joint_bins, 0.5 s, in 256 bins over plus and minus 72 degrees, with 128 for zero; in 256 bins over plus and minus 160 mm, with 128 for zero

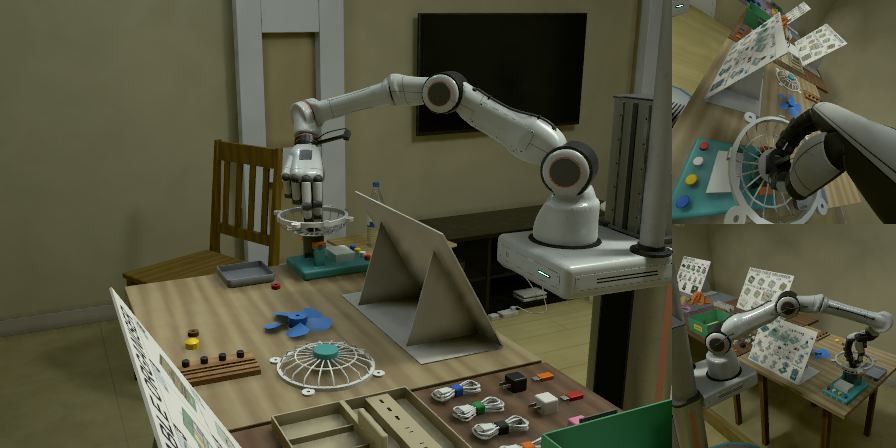R joints 46 55 51 -4 113 -156, 589 -381 160, 0 1 -100, 34 94 0, 42, tips 21 32 177, 33 95 178, 9 95 178, -14 61 79, -31 60 72. Torso joints 583. Base. Camera 1097 1403 631, -29 -92 -26, -95 31 -1

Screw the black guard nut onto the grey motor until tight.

128 129 128 129 127 128 50 128 126 129 129 129 129 128 129 129 128 128 128 128 128 128 128 128 128 128
